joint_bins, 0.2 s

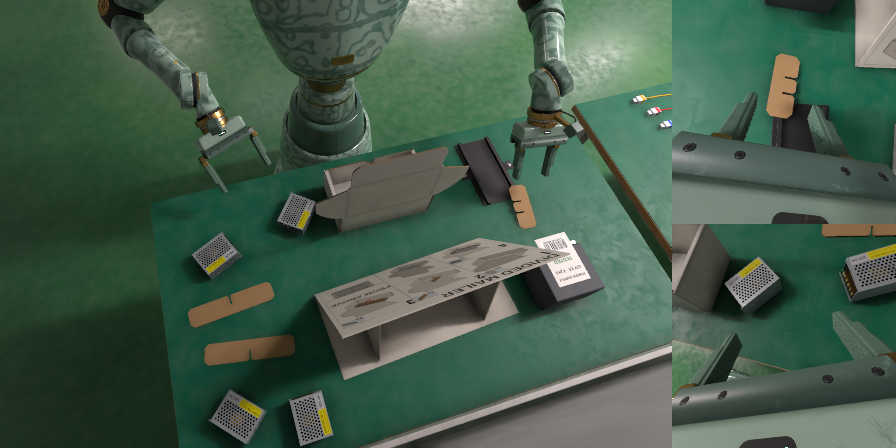R joints -26 51 4 133 -156 54 -7, 375 -299 892, 65 29 -71, 41 -91 1, 110. L joints 32 53 -33 100 -156 75 2, 544 355 895, 53 -7 -85, -13 -99 0, 62. Torso joints 356. Base. Camera 933 -259 1737, -41 14 -90, 27 96 3

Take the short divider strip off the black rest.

128 128 128 128 128 128 128 255 128 124 126 122 127 125 127 143 128 128 128 128
